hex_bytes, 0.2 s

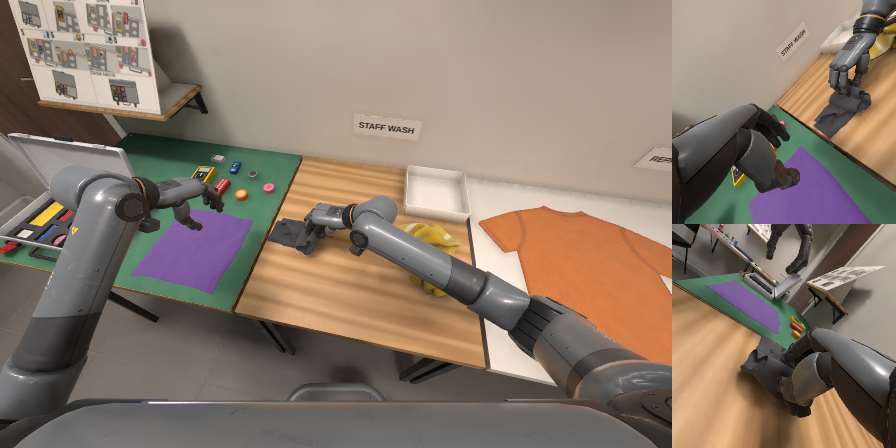R -55 591 415, -29 95 14, -86 -32 40, 5, tips 18 40 121, 25 62 125, 6 61 124, -13 57 121. L -306 461 376, 4 99 9, -47 10 -87, 44, tips 16 -17 123, 26 -77 125, 6 -77 124, -15 -77 121. Base. Head 0 53. Camera 1435, 0 80 61, 100 0 0

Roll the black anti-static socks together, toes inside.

80B86B75798A80B77FFFF8008008008008008008008008008008008008008008008008008008A9800800800800800800800800800800800800800800800800800
